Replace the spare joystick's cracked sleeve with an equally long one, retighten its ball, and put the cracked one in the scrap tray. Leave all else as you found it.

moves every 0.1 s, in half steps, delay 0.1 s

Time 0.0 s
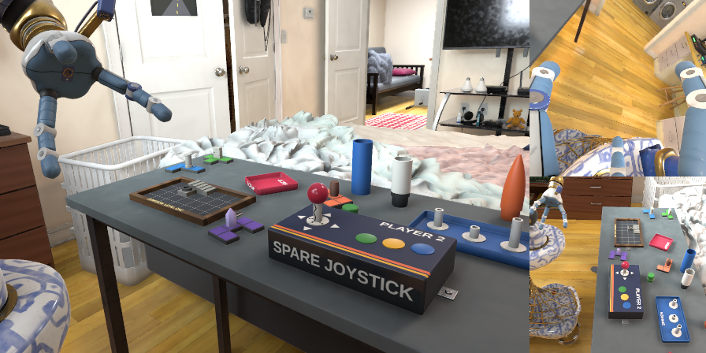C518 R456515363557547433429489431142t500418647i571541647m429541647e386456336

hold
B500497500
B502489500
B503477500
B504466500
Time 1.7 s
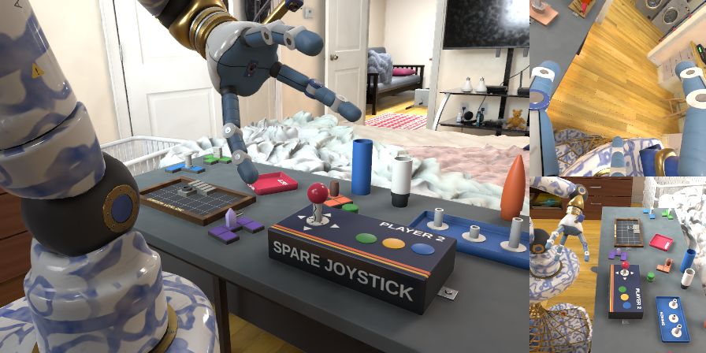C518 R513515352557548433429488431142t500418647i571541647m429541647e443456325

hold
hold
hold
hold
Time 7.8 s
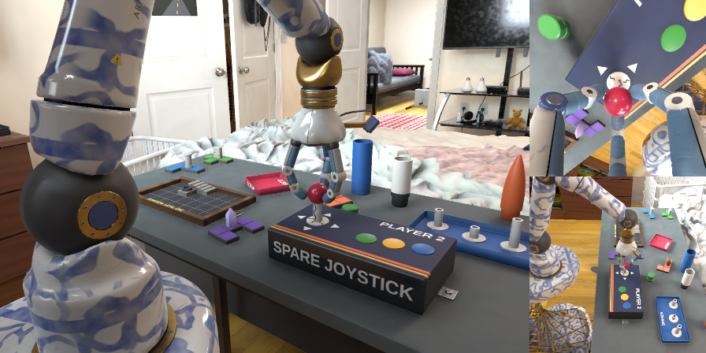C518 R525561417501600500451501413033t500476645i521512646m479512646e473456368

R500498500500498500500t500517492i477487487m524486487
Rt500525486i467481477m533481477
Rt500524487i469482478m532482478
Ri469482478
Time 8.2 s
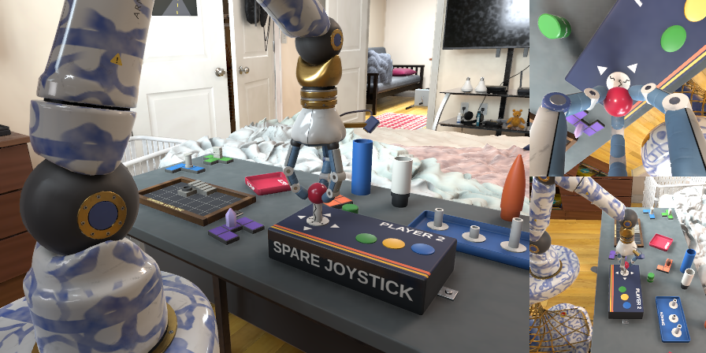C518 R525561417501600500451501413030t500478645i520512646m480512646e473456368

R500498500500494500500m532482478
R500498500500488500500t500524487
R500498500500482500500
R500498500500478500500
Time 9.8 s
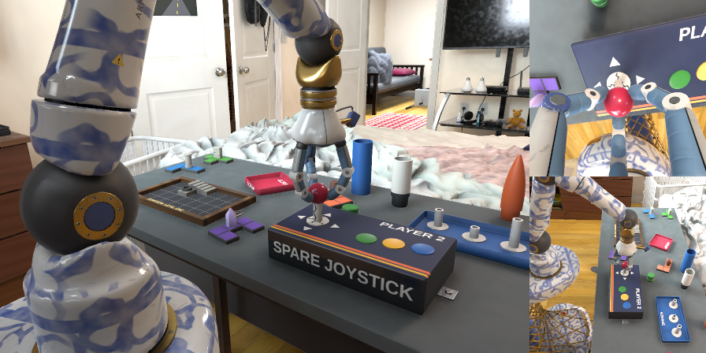C518 R525561417501600500521500402030t500478645i521511646m481513645e474456368

R501498499500468500500
R501498499500470500500
R501498499500482500500e505500494
R500498500500494500500
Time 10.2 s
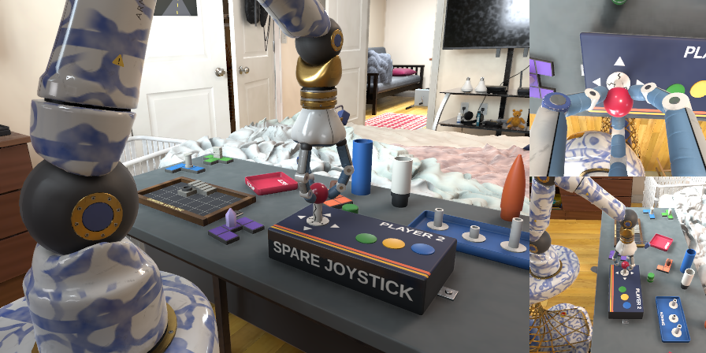C518 R525561417500600500540500409030t500478645i520511646m480512646e475456367

hold
hold
R501498499500488500500t500520490i473485483m528486483
R501498499500474500500t500517492i476487486m525488486
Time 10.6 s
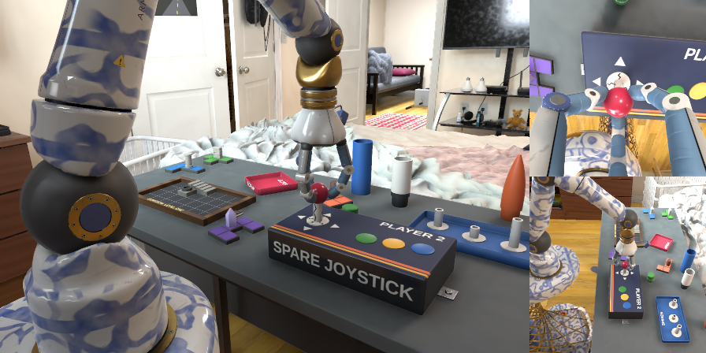C518 R525561417500600500542500409030t500478645i521511646m480512646e475456367

R501498499500458500500t500514494i479489489m522490489
R501498499500440500500t500513494i481490490m520491490
R501498499501420499500t500512495i482490491m519492491
R500498500500406497500t500512495i483491492m518493492
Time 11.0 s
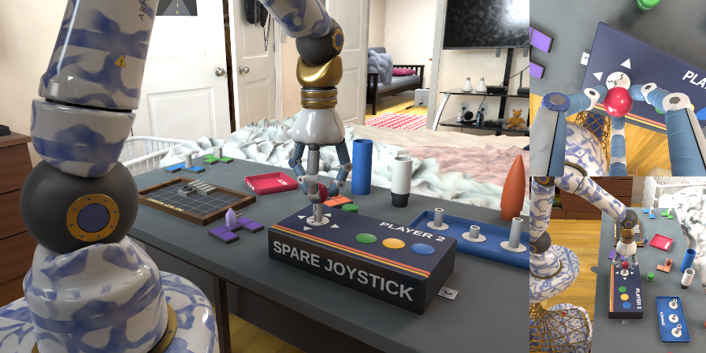C518 R525561417500600500578500438031t500477646i521512646m480512646e476456366

R501498501499400499500t500511495i484492492m517493492
R501498501500398500500m517494493
R503498500501398499500t500511496i484492493m516494493
R501498499501398499500t500510496e511500488
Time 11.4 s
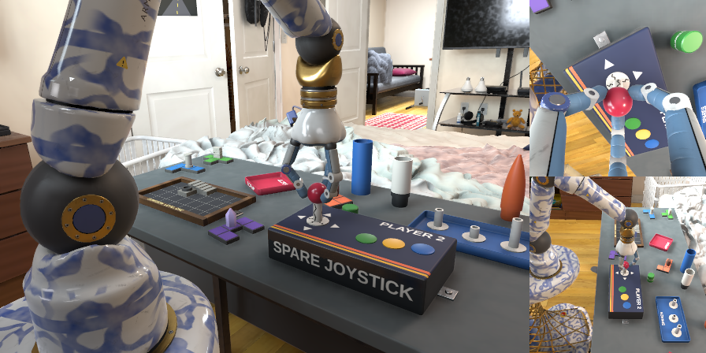C518 R525561417501600500600499509031t500476646i521512646m480512646e477457365

R500498500500398500500i485493493
R501498501500398500500
R501498501501398499500m515494493
R500498500501396499500
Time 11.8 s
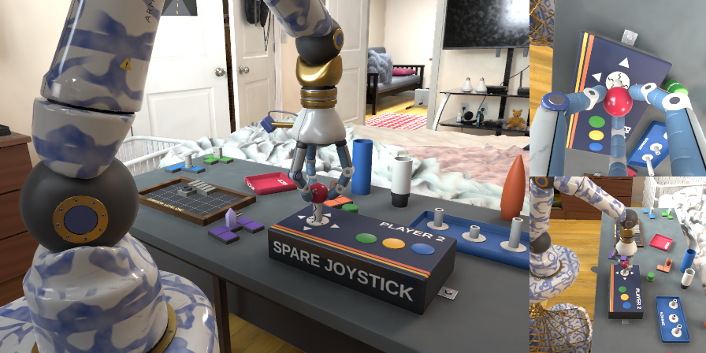C518 R525561417500600500565500576032t500476646i521512646m480512646e479457363

R500498500499396499500
R501498501499398499500
R501498501500398500500
R500498500500398500500e514504485
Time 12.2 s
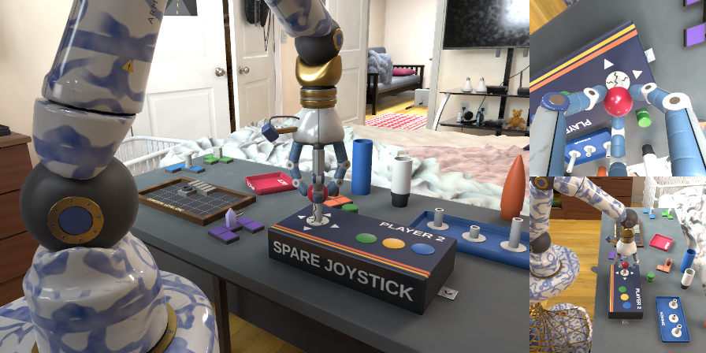C518 R525561417500600500493500600032t500476646i521512646m480512646e480457362

R500498500500398500500
R500498500500398500500
R500498500500398500500
R500498500501398499500
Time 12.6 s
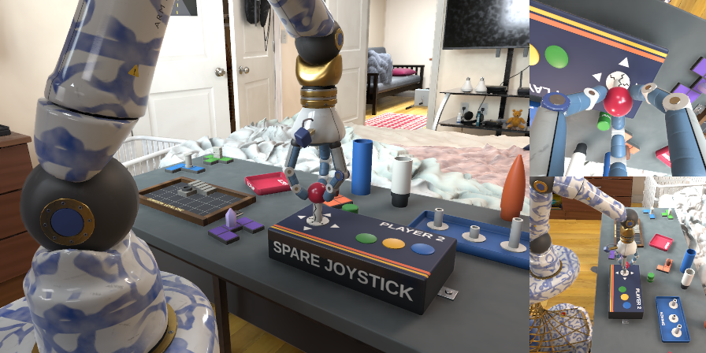C518 R525561417500600500425501567032t500477646i521512646m480513646e483458359

R500498500501398499500
R500498500500398500500
R500498500500398500500e522508482
R500498500500398500500
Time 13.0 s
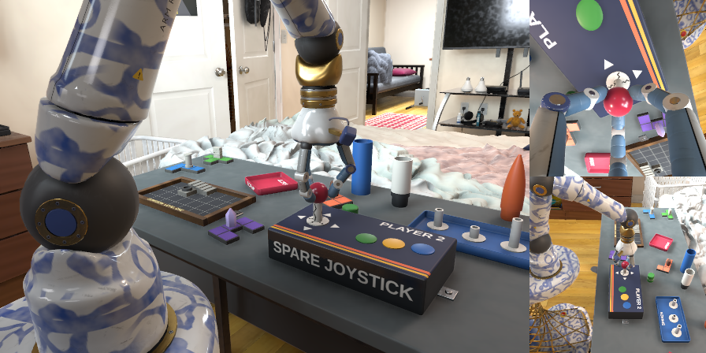C518 R525561417501600500400501495032t500477646i521512646m480513646e486459356

R499498499500398500500
R499498499500400500500
R499498499500418500500
R500498500500440500500
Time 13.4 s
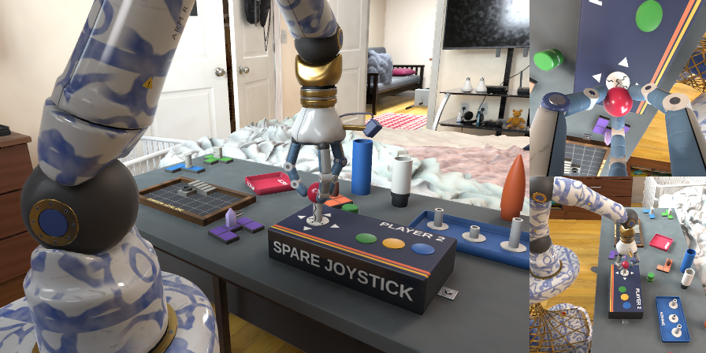C518 R525561417501600500427500431032t500477646i521512646m479512646e491461353

R501498499500466500500
R500498497
hold
hold
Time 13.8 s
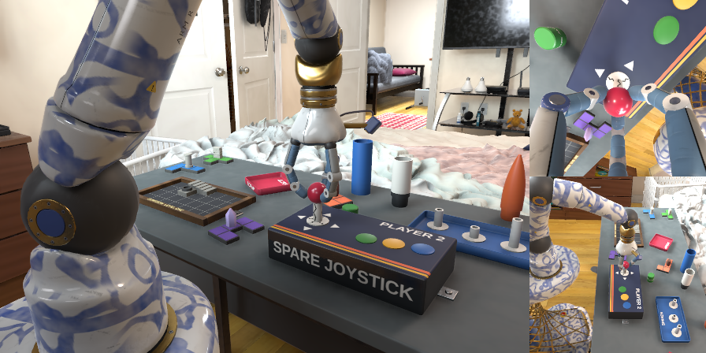C518 R525561417501600500439501421032t500477646i520512646m479512646e492461352

Rt500505498i492497497m508497497
R499498499500502500500t500501500i499500500m501500500
R499498499500504500500t500499500i501500500m499500500
R500498500500504500500t500499500i501501500m499501500
R500498500500510500500t500498500i502501500m499501500
R500500500500520500500t500498500i502502500m498502500
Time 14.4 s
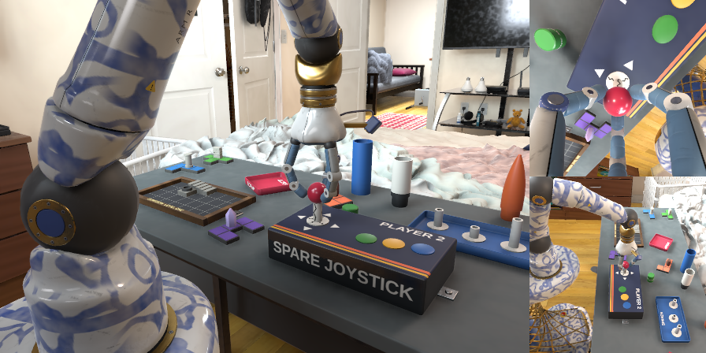C518 R525561417501600500435501424036t500474646i522513647m477513647e491461352

R500500500500538500500t500491500i508504500m493504500
R500500500500558500500
R500498500500580500500i506503500
R500500500500596500500
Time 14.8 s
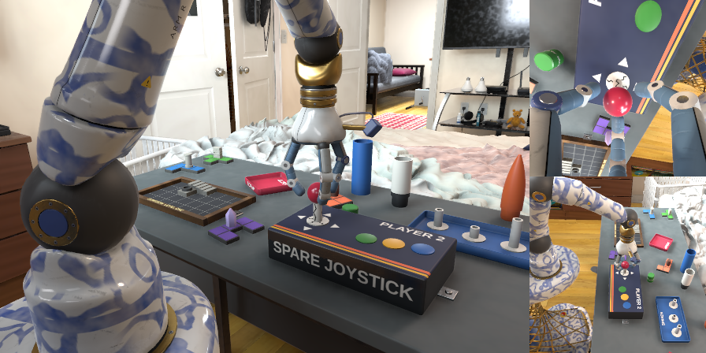C518 R525561417501600500414501449051t500466646i529517647m471517647e489460354

R500500500500604500500
R500500500501606501500t500499500
R500498500501606501500m499500500
R500498500499606501500
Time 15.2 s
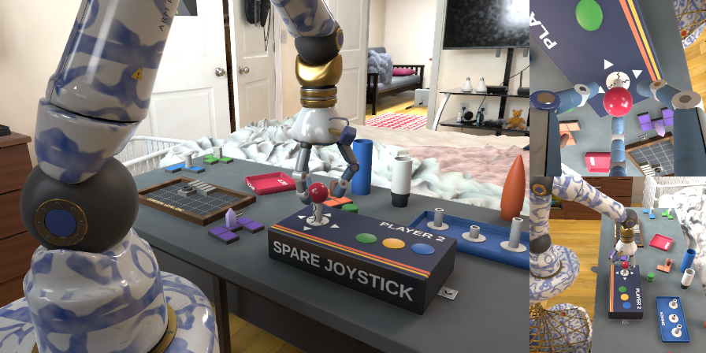C518 R525561417500600501406500534054t500465646i530518647m470517647e484458358

R500500500499608501500
R500500500500606500500
R500500500500606500500
R500500500500606500500e495498506
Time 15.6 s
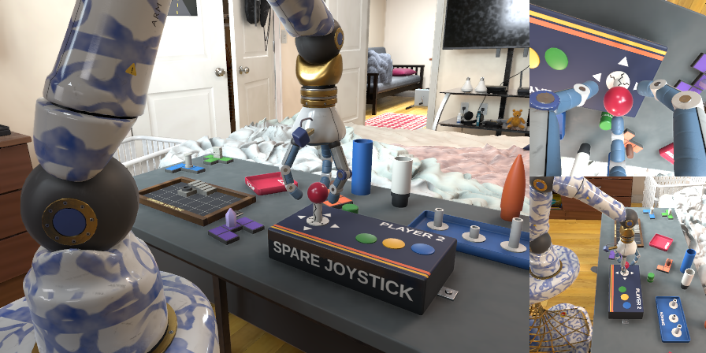C518 R525561417501600500460500592055t500465646i530518647m469517647e481457361

R500500500500606500500
R500500500500606500500
R499498501501606501500
R501498501501606501500
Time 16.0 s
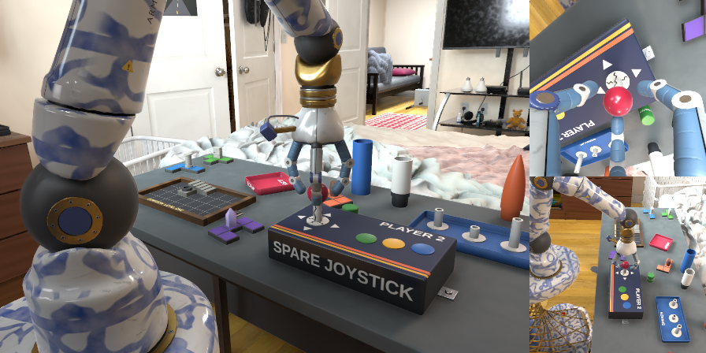C518 R525561417501600500529500596055t500465646i530518647m469517647e480457362

R501500499499606501500
R500500500499606501500
R500500500500608500500
R500498500500608500500
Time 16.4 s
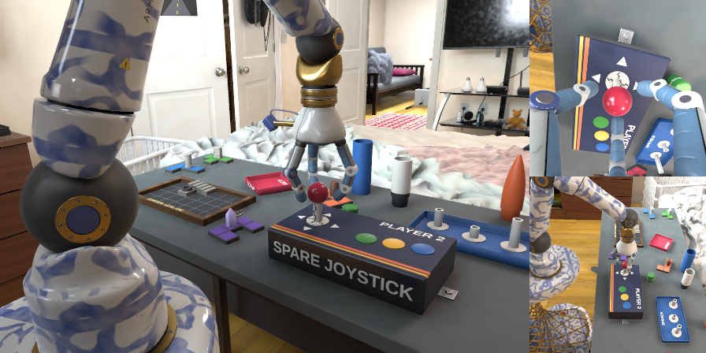C518 R525561417500600500589500546055t500465646i530518647m469517647e478457364

R500500500500606500500
R500500500501606501500
R500500500501606501500
R500500500500606500500
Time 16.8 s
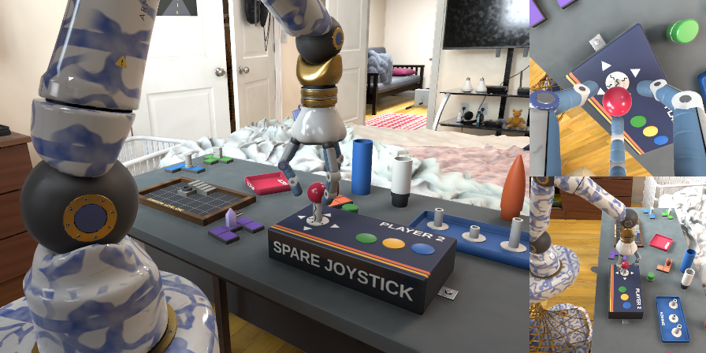C518 R525561417500600500594500467055t500465646i530518647m469517647e476456366

R500500500499606501500
R500500500499606501500e499500501
R500500500500606500500
R500500500500606500500
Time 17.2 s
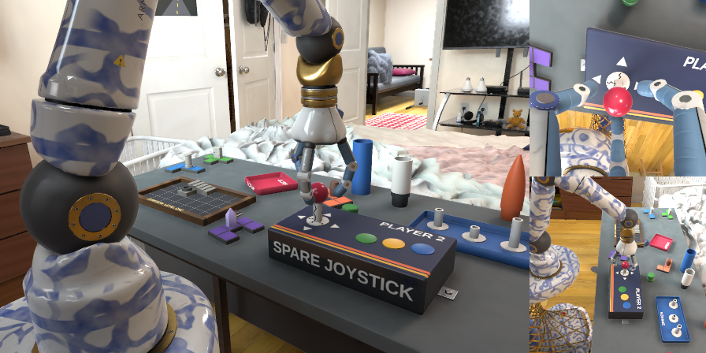C518 R525561417501600500532500405055t500465646i530518647m469517647e475456367

R500498500500606500500
R500500500499602501500
R500500500499586501500
R500500500500562500500
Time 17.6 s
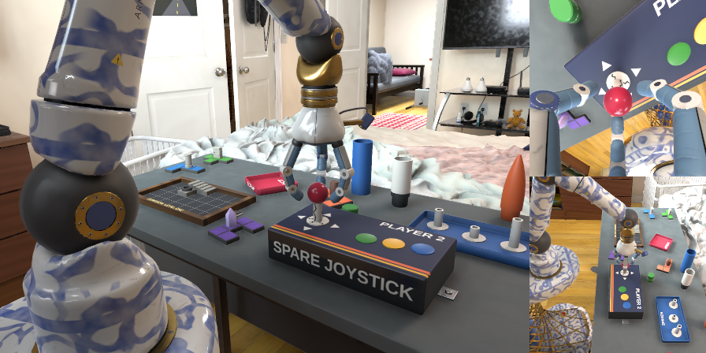C518 R525561417500600500460500408055t500465646i530518647m469517647e474456368

R500500500500532500500
R500500500500510500500
hold
hold
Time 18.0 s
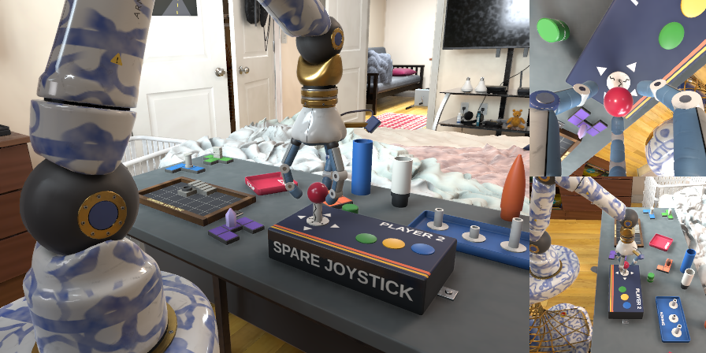C518 R525561417501600500447500415055t500465646i530518647m469517647e473456369

R499498499t500502500i497499500m503499500
Rt500507500i493496500m507496500
Rt500511500i490494500m511494500
R500500500500498500500t500511501i491494500m510495500
Rt500504501i495497500m505497500
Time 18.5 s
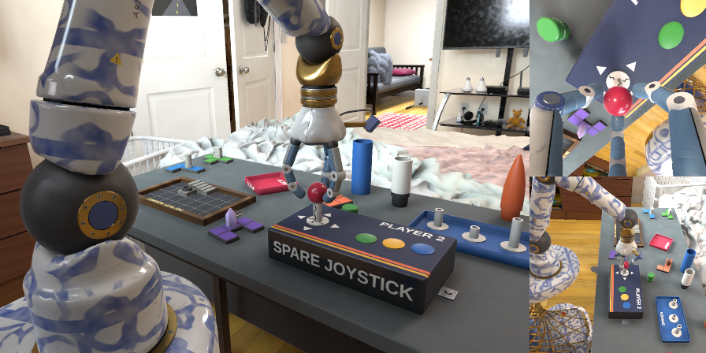C518 R525561417501600500448500415035t500474646i522513647m478513647e473456368

Ri499499500m501499500
R500500500500498500500t500504498i493496497m507496497
R501500501500496500500t500509496i488493494m512493494
R501500501500492500500t500512494i484491492m516491492
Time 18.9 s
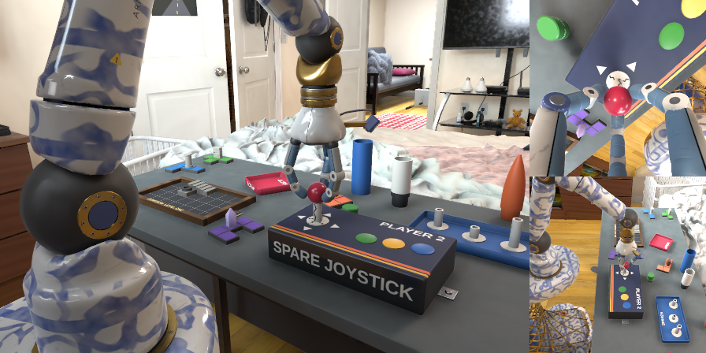C518 R525561417500600500449500414033t500476647i521512647m479512647e473456368

R500498500500482500500t500511495
R500498500500466500500
R500498500500448500500i486490493
R500498500501424499500
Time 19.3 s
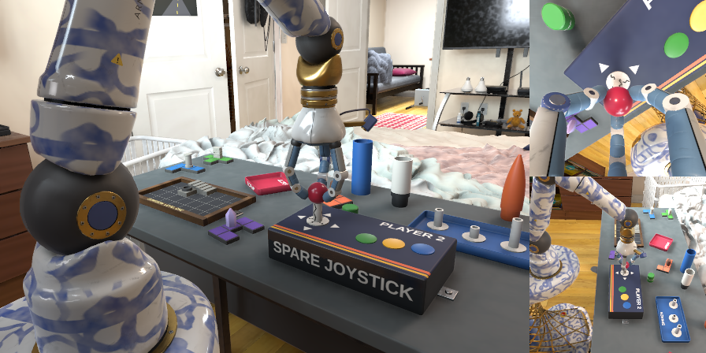C518 R525561417500600500472500404032t500476646i520513646m479511646e474456368

R500498500501404499500m516493493
R500498500500396500500
R501498501500394500500e511500488
R500498500503394500500
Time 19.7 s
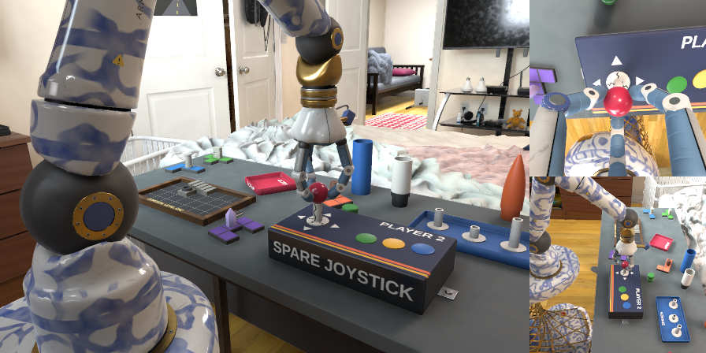C518 R525561417500600499546499411032t500476646i520512646m479512646e475457367

R500498500503394500500
R501498501501392499500
R501498501501394499500
R500498500500394500500
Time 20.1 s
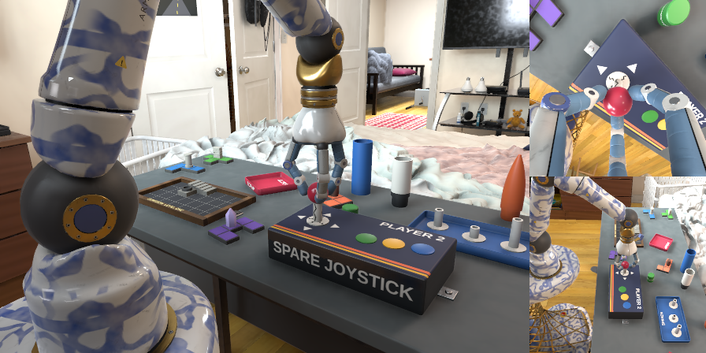C518 R525561417500600500596500471032t500476646i520512646m479511646e476457365

R499498501500394500500
R500496503501394499500
R499496501501394499500
R500498500500392500500e511502488
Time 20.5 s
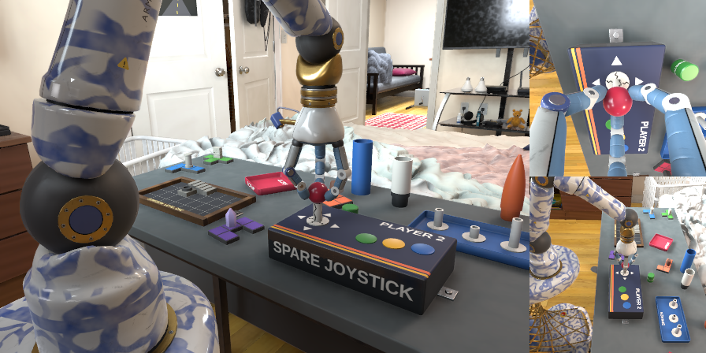C518 R525561417500600500587500549032t500476646i520512646m479511646e477457364

R500498500500394500500
R499496501500394500500
R499496501500392500500
R500498500500394500500
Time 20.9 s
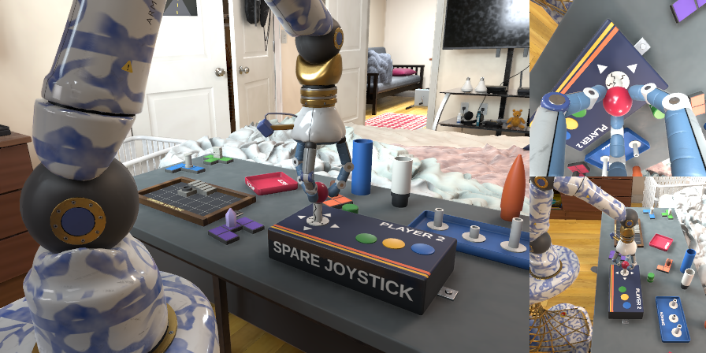C518 R525561417500600500524500597032t500476646i520512646m479511646e479457362

R500498500501394499500m516495493
R500496500500394500500e512502487
R499496501500394500500
R500498500500394500500
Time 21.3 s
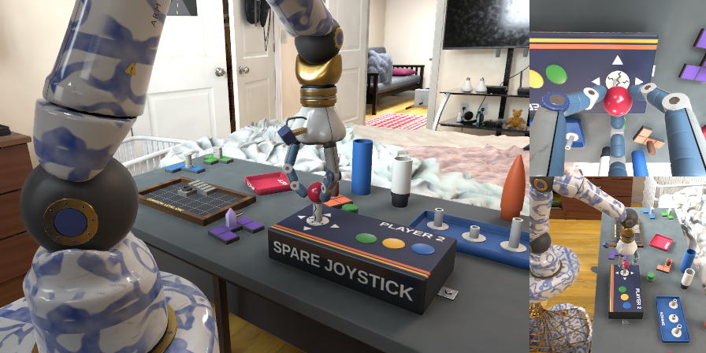C518 R525561417500600500448500585032t500476646i521511646m480511646e482458360

R499498501500392500500
R500496500500394500500
R500496500501394501500
R500498500500394500500e519506482
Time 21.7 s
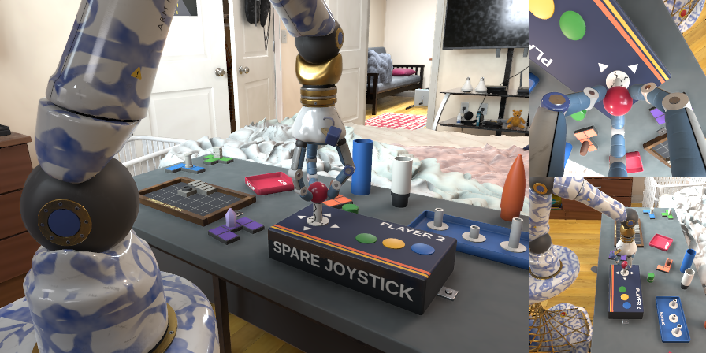C518 R525561417500600500402500521032t500476646i521511646m480512646e485458358

R500498500501394499500
R500496500500394500500
R500496500500396500500
R500498500500414500500
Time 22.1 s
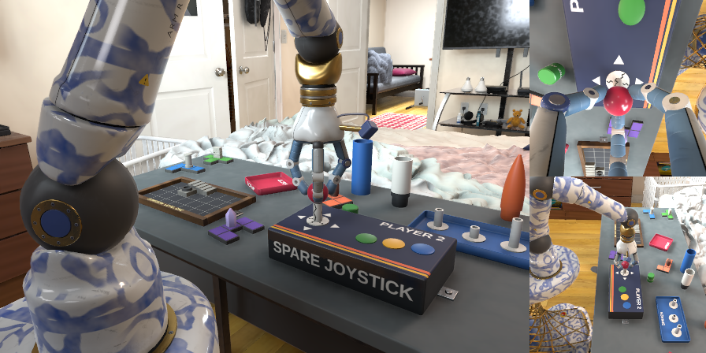C518 R525561417500600500417500445032t500476646i521512647m480512646e489460354

R500496500500438500500
R500496500501466501500
Rm514493494
hold
